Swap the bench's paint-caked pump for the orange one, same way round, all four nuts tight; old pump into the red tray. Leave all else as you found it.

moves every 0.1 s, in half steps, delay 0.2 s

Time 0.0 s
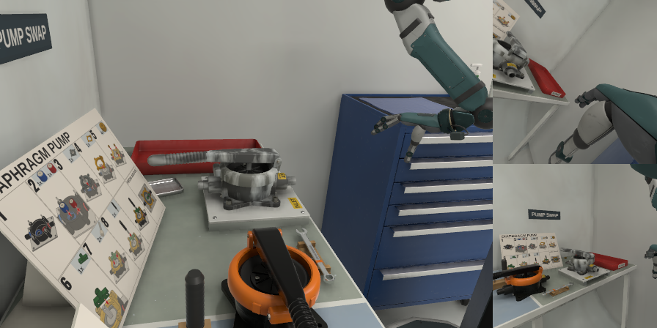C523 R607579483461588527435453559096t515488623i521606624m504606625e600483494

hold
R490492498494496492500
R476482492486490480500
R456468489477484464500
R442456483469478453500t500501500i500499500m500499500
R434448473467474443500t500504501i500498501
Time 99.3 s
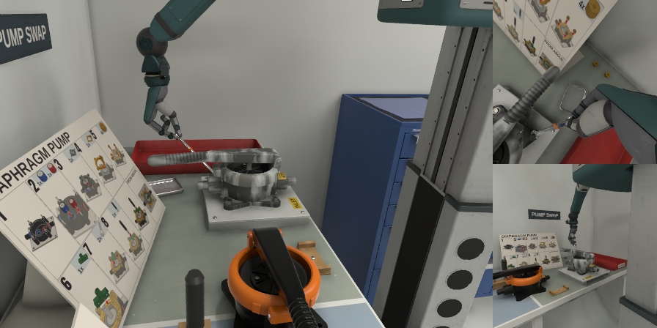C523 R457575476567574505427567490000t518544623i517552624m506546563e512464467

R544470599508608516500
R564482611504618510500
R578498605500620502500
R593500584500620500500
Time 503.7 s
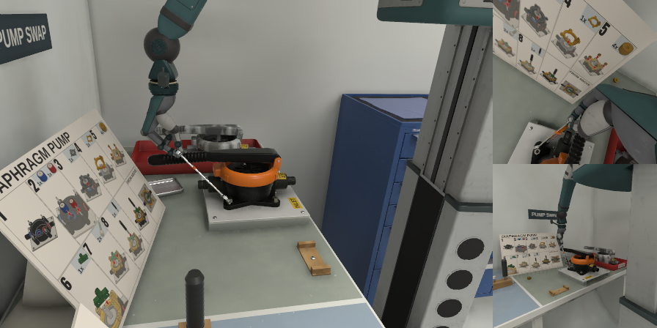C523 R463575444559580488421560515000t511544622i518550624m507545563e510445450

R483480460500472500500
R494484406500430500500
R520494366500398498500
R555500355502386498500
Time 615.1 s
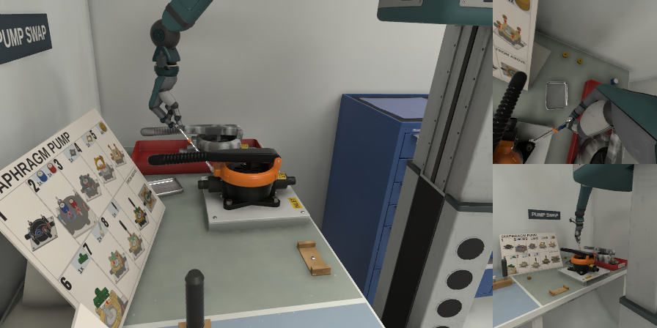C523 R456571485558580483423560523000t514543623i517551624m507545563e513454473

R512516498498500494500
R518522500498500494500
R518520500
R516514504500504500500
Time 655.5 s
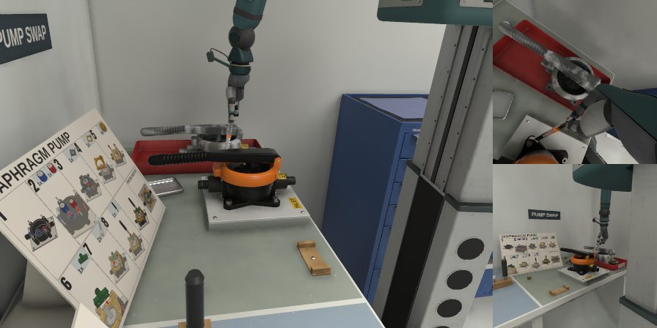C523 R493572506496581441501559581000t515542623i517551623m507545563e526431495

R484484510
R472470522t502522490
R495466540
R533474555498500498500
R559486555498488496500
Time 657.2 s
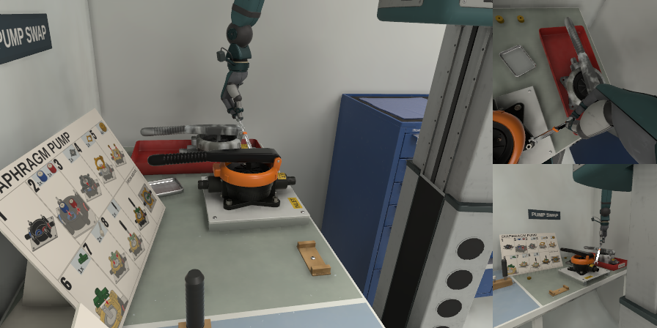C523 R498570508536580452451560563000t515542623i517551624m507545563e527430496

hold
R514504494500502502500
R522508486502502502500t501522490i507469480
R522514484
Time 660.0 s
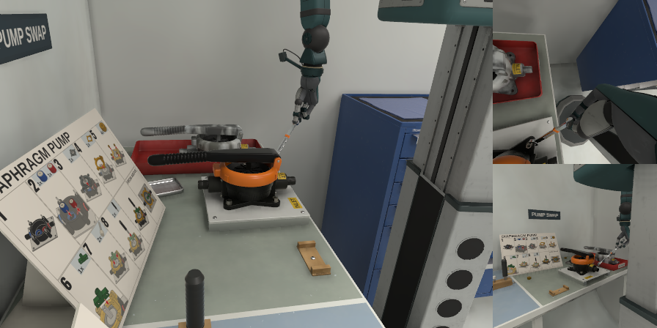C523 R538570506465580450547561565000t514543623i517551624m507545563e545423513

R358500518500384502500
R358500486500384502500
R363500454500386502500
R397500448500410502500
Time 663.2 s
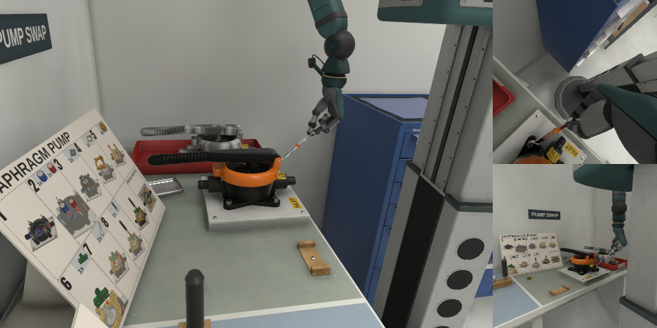C523 R549571486441579485576561522000t513543623i517551624m507545563e533432505

R410498616500388500500
R384500590500384500500
R365500562500384500500
R359500534500386500500t504522491
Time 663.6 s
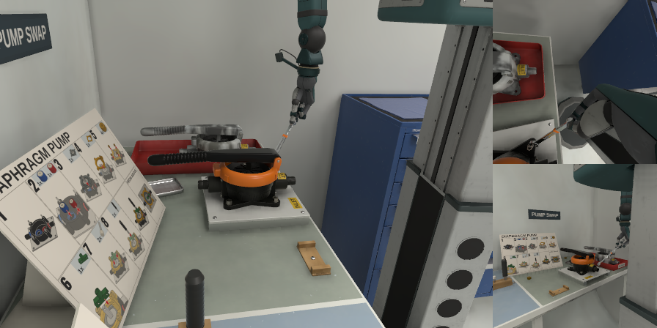C523 R536571508467580449543560567000t513543622i517551624m507545563e545423513

R356498507500386502500
R359498470502386502500
R371498444502390502500
R419502451500426502500
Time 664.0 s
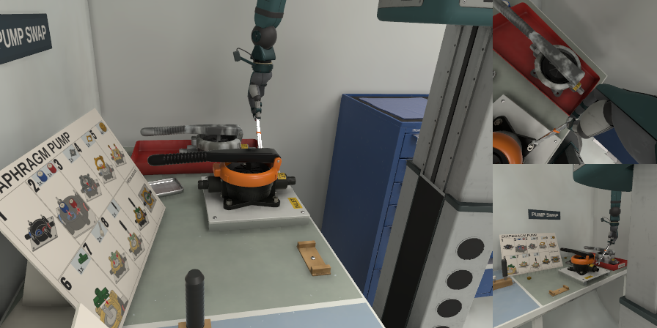C523 R512571514510579440488561578000t513543623i517551624m507545563e534427505

hold
R500500498500496502500
hold
R500500496
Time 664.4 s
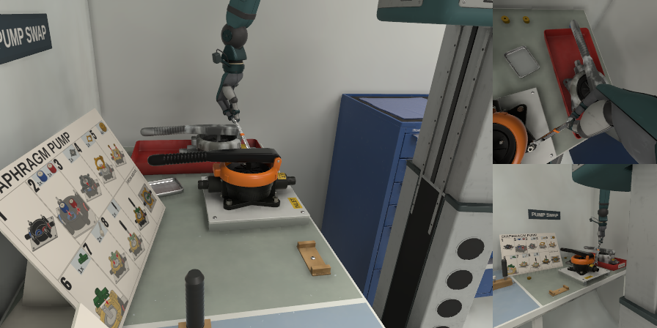C523 R496571506538580454449560562000t513543623i517551624m507545563e525432495

R508506492500506500500
R520512490500508502500
R524516490500506502500
R518516490500504500500t505522490
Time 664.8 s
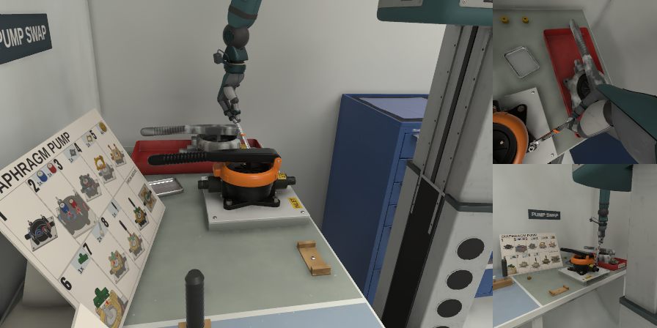C523 R497571505537580453450560563000t513543623i517551624m507545563e525432495

R518512496500510500500
R526504510500522502500
R556502523500548502500
R593500528500576504500
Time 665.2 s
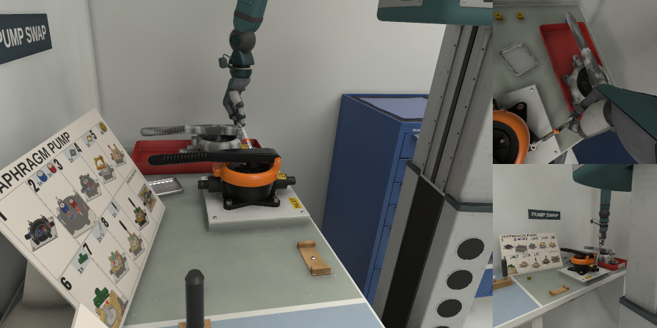C523 R500574504533581451454559566000t513543623i517551624m507545563e526432495

R618504522498598502500
R632506502496612500500
R632508476496616500500
R625508448496618500500
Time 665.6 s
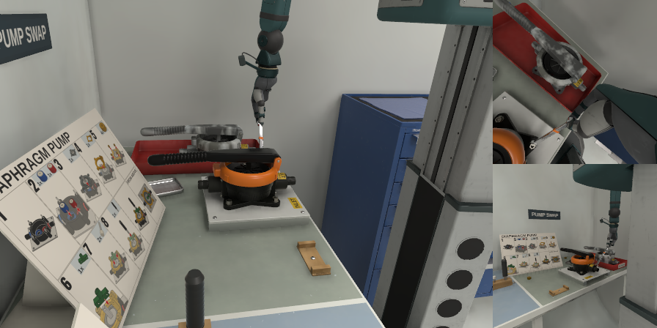C523 R515574509506581442487558580000t513543623i517551624m507545563e533428504

R611506422496618500500
R590506402496618500500
R564506393498612500500
R542506387498606502500
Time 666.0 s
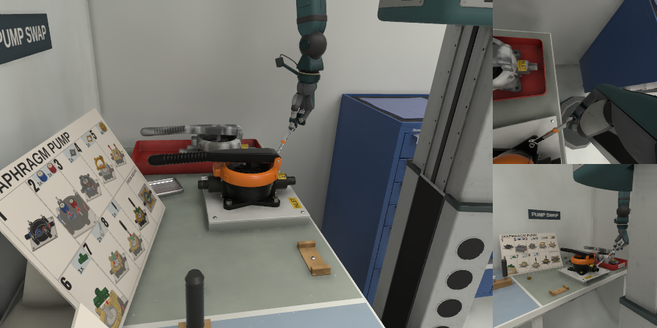C523 R538574502460580455550560562000t513543623i517551624m507545563e541427511

R523502418498576500500
R511498466498532500500
R510490502
R518482512
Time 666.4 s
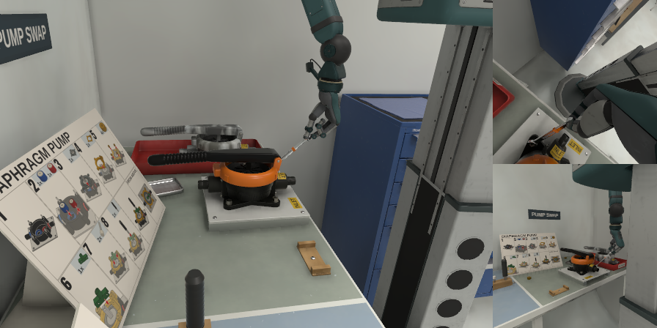C523 R547575482439579493578561512000t514543623i517551624m507545563e529435501

R507478542500472498500
R485486584500434498500
R458492617500406498500
R430498625498392498500
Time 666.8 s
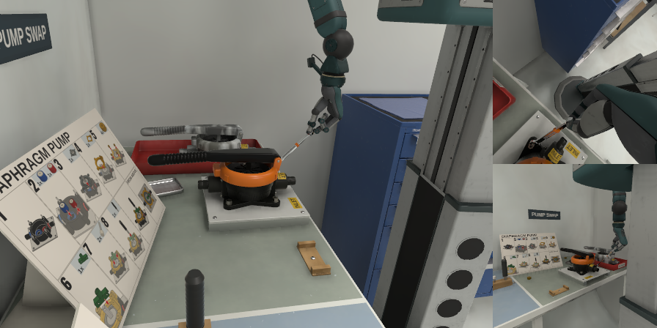C523 R549571487441580485576561522000t514543623i517551624m507545563e534431506

R400498606500386498500
R375500580500384500500
R363498548502384500500
R358500524500386500500
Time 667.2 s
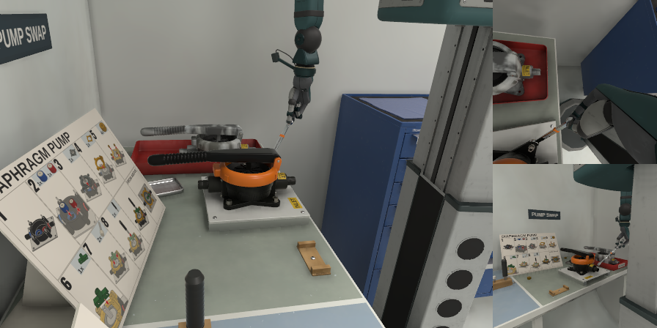C523 R534571509470580448540560569000t514543623i517551624m507545563e544424512

R358500494500386502500
R361502464500386502500
R387498444502402502500
R437500461500444502500
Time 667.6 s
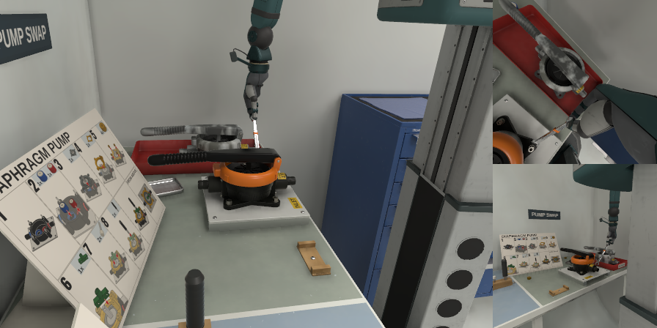C523 R510571513512579441485561578000t514543623i517551624m507545563e533428504

hold
hold
hold
hold
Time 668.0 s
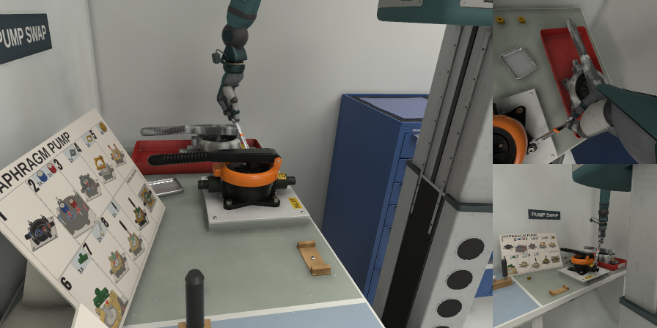C523 R496571507537580452452560564000t514543623i517551624m507545563e526432495

hold
R500500498
R500500498
R498500496500500500500
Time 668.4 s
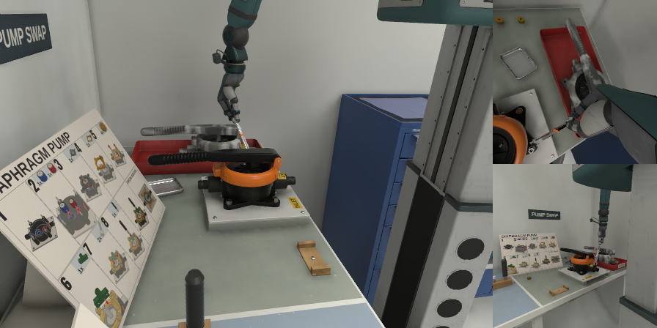C523 R496571506536580452452560564000t514543623i517551624m507545563e526432495

hold
hold
R514502496
R528504492500502502500
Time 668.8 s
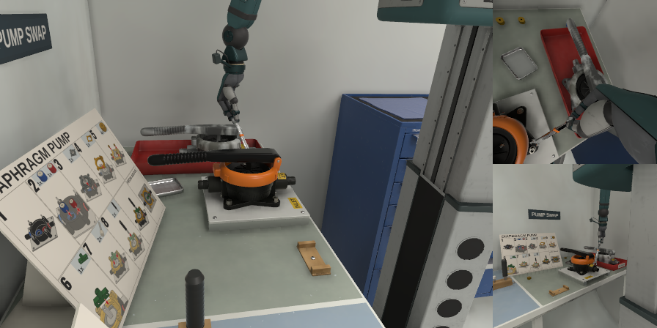C523 R495571506536580452452560564000t514543623i517551624m507545563e525432495

R528510488
R520514490500504500500
R518512498500510500500
R528504512500522502500
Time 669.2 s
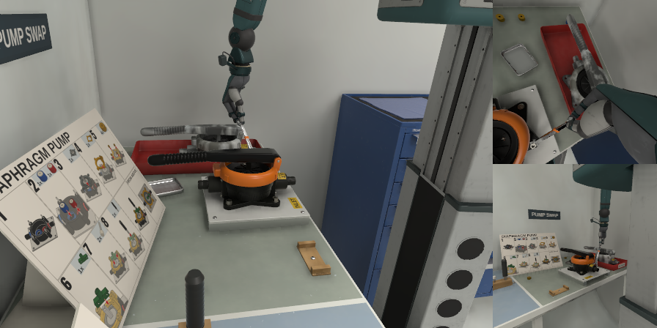C523 R500573504535581452452559565000t514543623i517551624m507545563e526431495

R556500525500550502500
R589498528500578502500
R614500518500600502500
R628504500498612502500
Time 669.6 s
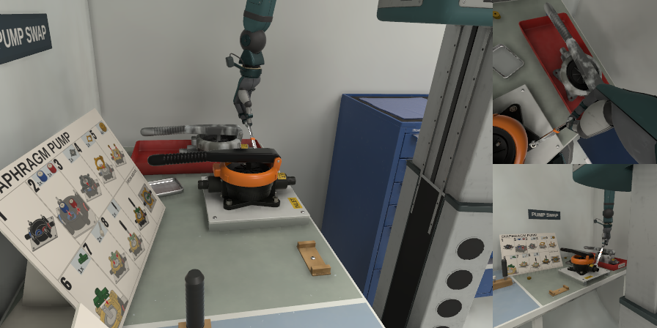C523 R507574507521581445469559575000t513543623i517551624m507545563e529430499

R628506476496616500500
R619504448496618500500
R605504424496618500500
R584502405498616500500
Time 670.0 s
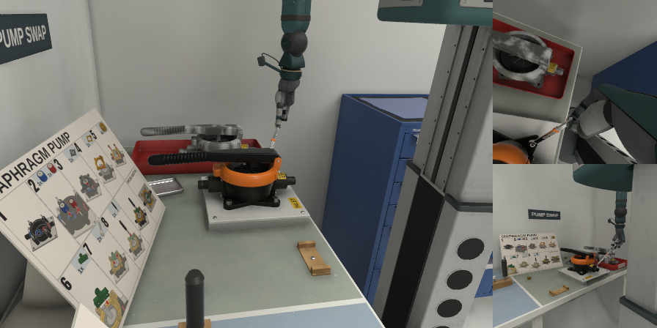C523 R531574506474580446532560574000t514543623i517551624m507545563e539427509

R562504393498612502500
R540504391498604502500
R521500424498572500500
R510498472498528500500
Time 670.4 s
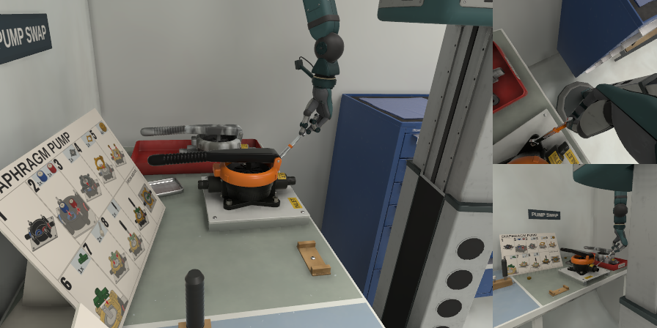C523 R546574488442579481574561527000t514543623i517551624m507545563e536431508

R510490504
R516480514500496500500
R505478546500468498500
R482484588500430496500
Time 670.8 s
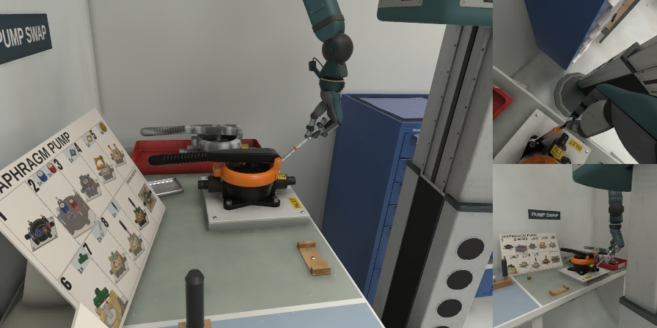C523 R548573483439579494578561510000t514543623i517551624m507545563e529434501

R456492621498404496500
R430498623498392498500
R404500602500386500500
R379498574502384500500
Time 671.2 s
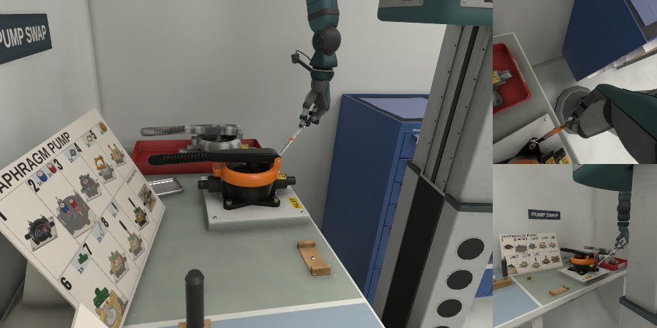C523 R544571500451580464565560547000t514543623i517551624m507545563e542425512

R365498548502384500500
R358500524500384500500
R356502495500384500500
R361502462500384502500
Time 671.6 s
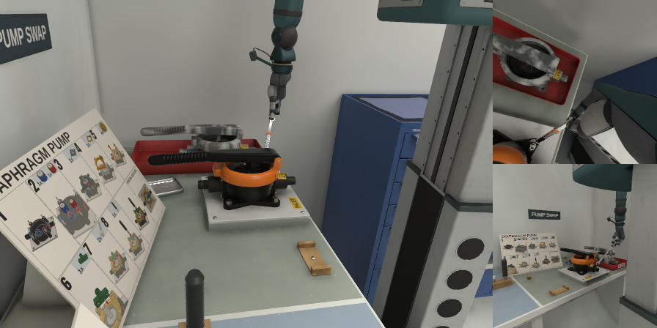C523 R520571513494580440509560579000t514543623i517551624m507545563e540424509

R393498448502406502500
R445500467500450502500
R488500490500486502500
hold
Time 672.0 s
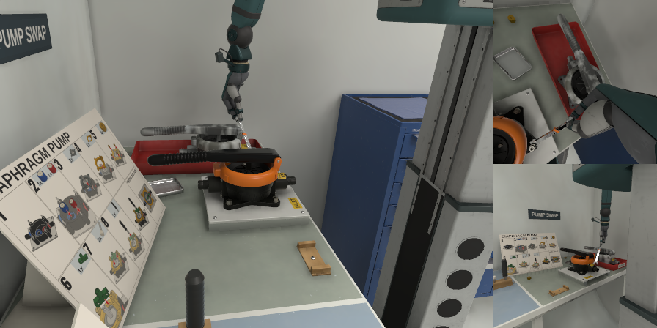C523 R497570507535580451454560565000t514543623i517551624m507545563e527431497

hold
hold
R508508492
R518514488
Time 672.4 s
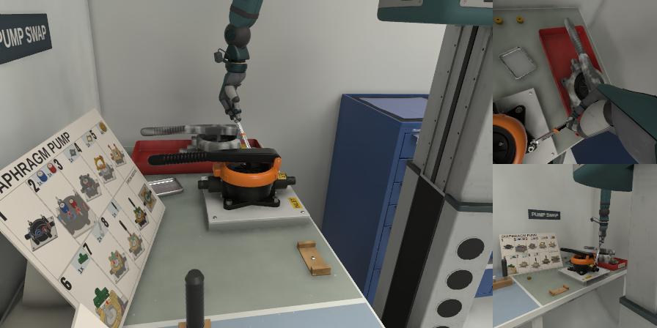C523 R497571507536580452452560564000t514543623i517551624m507545563e526431495

R520518486
R518516490500502502500
R520510498500510502500
R526504508500522500500
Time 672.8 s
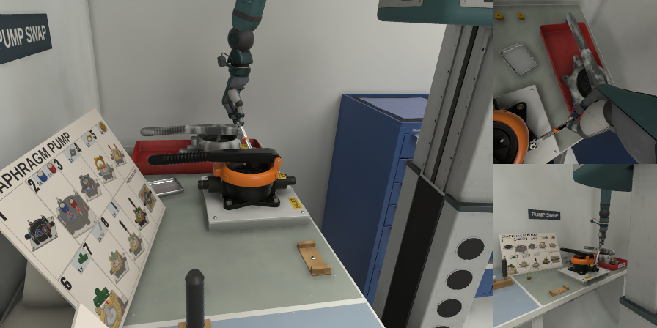C523 R499574504535580452452560565000t514543623i517551624m507545563e526432495

R560502519500550502500
R592502524500578502500
R618504516498600500500
R632508496496614500500
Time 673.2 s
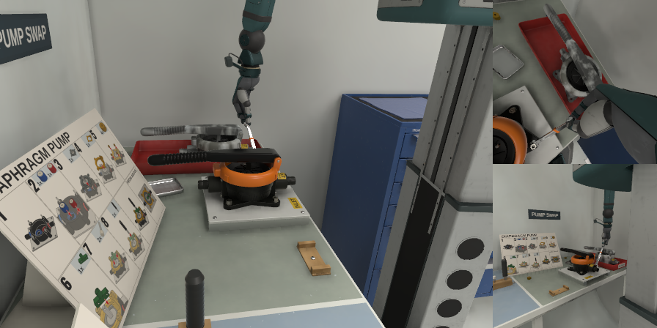C523 R507573508521581445469558575000t514543623i517551624m507545563e528430499

R633510470496618500500
R623508442496618500500
R607508416496620500500
R584508399496618500500
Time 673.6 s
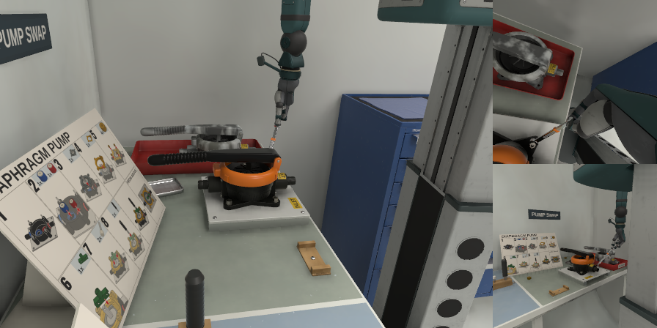C523 R528574508480580444523559577000t514543623i517552624m507545563e539426509

R560508391496612500500t505527486i505474485
R536506385498606500500
R515504420498572500500
R503502468500528500500
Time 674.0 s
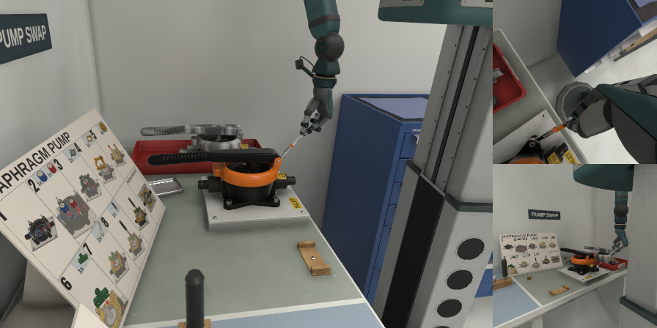C523 R546574488442579481575561527000t514544622i517552624m507545563e537431508

R504492504500502500500
R512482516500496500500
R505480546500470498500
R486488586500432498500
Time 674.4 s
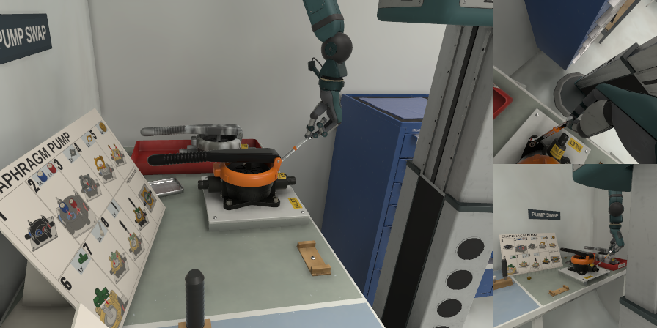C523 R548573483439579493579561510000t514544622i517552624m507545563e529434500

R460494617500404498500
R432496619500392498500
R400500606500384500500
R377502578500384500500
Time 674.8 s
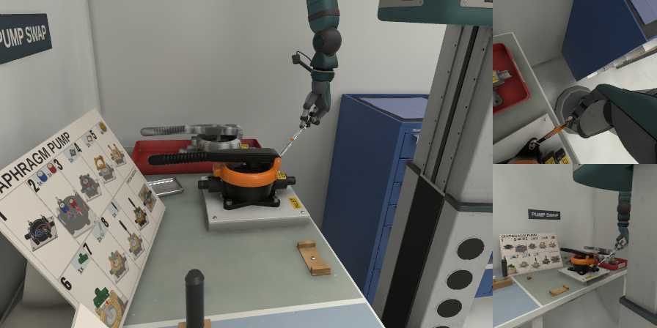C523 R544571500451580465565560547000t514544622i517552624m507545563e542426512

R365500550500384500500
R356500523500384500500
R356500495500384502500
R363498460502386502500
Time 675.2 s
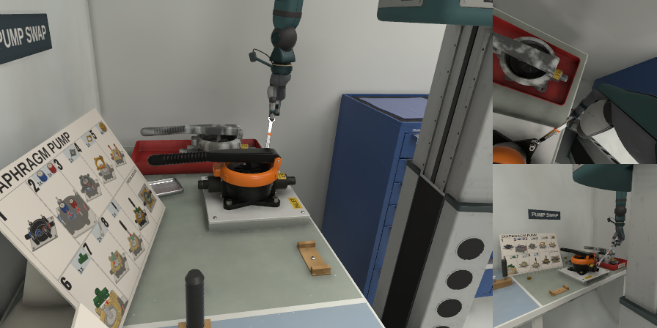C523 R520571513494580440509561579000t514544622i517552624m507545563e539425509

R393498448502406502500
R443500467500448502500
R488502490
hold
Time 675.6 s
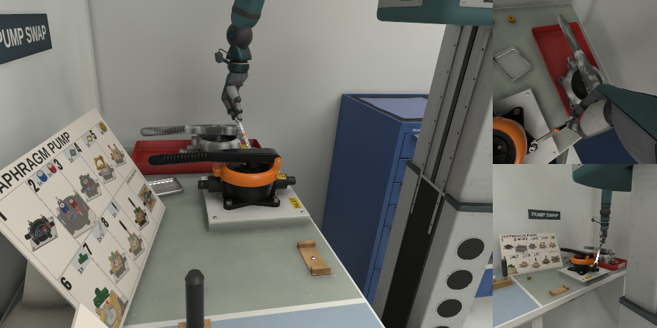C523 R496571507535580451454560565000t514544622i517552624m507545563e527431497

R502500500
hold
hold
R510502492500502502500
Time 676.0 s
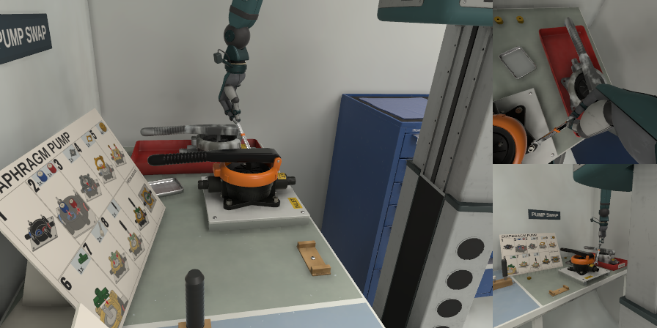C523 R496571507536580452452560564000t514544622i517552624m507545563e526432495

R518506482
R520512480500502502500
R518514486500502502500
R520510498500510502500
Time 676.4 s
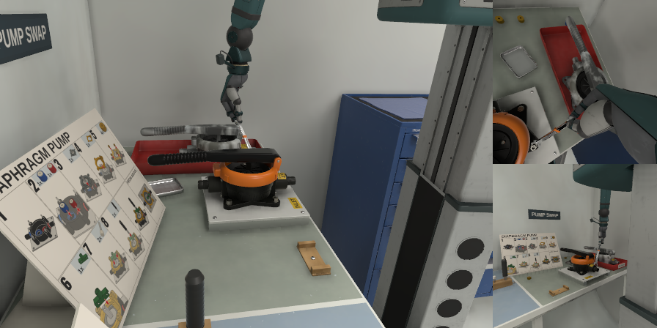C523 R498572505535580452452559565000t514544622i517552624m507545563e526431495

R528502508500522502500
R558500519500548504500
R590500526500574504500
R616504520498596502500
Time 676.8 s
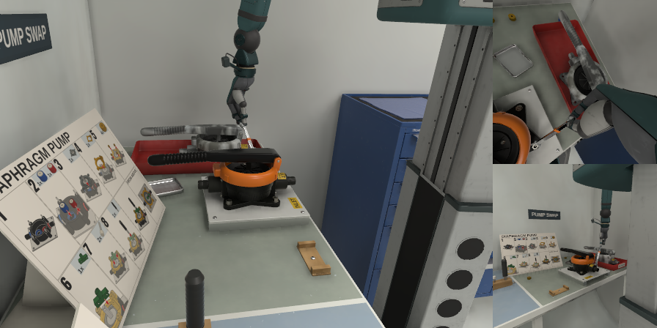C523 R502573504530581450457558569000t514544622i517552624m507545563e527431496

R628506504496608500500
R628506480494614498500
R619506454494616498500
R607506428496616500500
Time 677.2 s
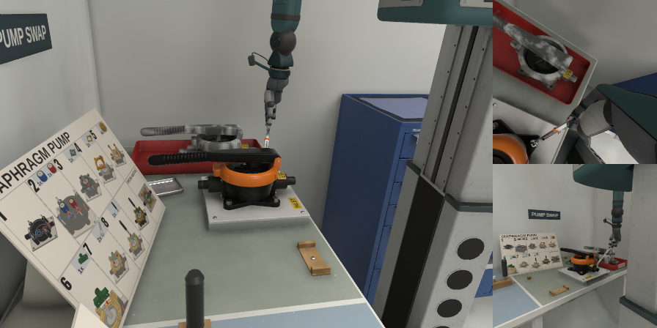C523 R524574507487581443512558580000t514544622i517552624m507545563e536427506

R588504410496614500500
R566504397496612500500
R546504391496606502500
R525502424498572502500t506525487i505473484
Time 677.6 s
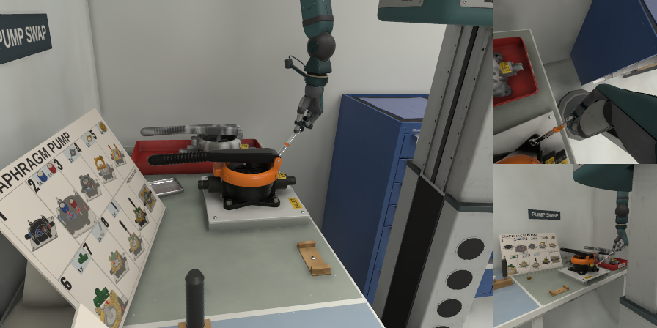C523 R543574494448580469566561544000t514544622i517552624m507545563e539429510

R512496472498528500500
R508486504498502498500
R512478516498494498500
R505480546500468498500
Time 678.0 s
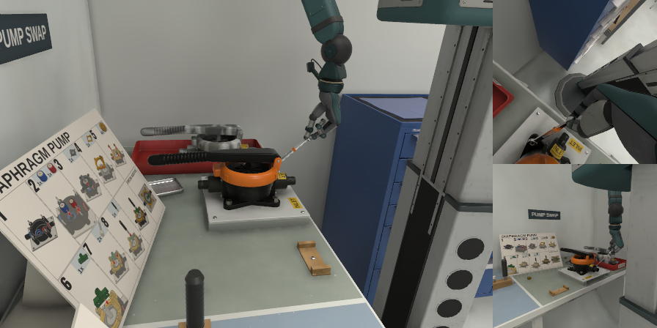C523 R547575482439579492578561513000t514544622i517552624m507545563e528435501

R484488588500432498500
R452492619498406496500
R422496621498392498500
R396498602500386500500
